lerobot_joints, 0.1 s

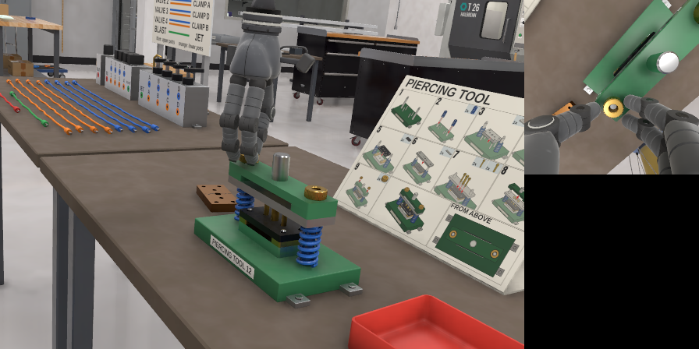R joints 130 24 -137 103 -55 29 -65, 788 -171 153, 0 1 -100, -67 -74 -1, 32, tips 0 -28 177, 15 27 178, -15 26 178. Torso joints 673. Base. Camera 427 -1002 360, 41 87 -27, 91 -40 10
{"j1.pos": 130.1, "j2.pos": 24.4, "j3.pos": -136.7, "j4.pos": 102.6, "j5.pos": -55.2, "j6.pos": 29.4, "j7.pos": -65.4, "grip.pos": 21, "thumb_x.pos": 0.0, "thumb_y.pos": -27.5, "thumb_z.pos": 176.7, "index_x.pos": 15.2, "index_y.pos": 26.8, "index_z.pos": 178.3, "middle_x.pos": -15.2, "middle_y.pos": 26.2, "middle_z.pos": 178.1, "t1.pos": 672.6, "forward.pos": 0.0, "left.pos": 0.0, "turn_left.pos": 0.0}

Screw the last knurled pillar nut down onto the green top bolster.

{"j1.pos": 132.3, "j2.pos": 22.3, "j3.pos": -140.7, "j4.pos": 103.1, "j5.pos": -50.7, "j6.pos": 30.8, "j7.pos": -90.7, "grip.pos": 20, "thumb_x.pos": 0.0, "thumb_y.pos": -27.1, "thumb_z.pos": 176.3, "index_x.pos": 15.2, "index_y.pos": 26.9, "index_z.pos": 178.2, "middle_x.pos": -15.2, "middle_y.pos": 26.0, "middle_z.pos": 178.1, "t1.pos": 671.7, "forward.pos": 0.0, "left.pos": 0.0, "turn_left.pos": 0.0}
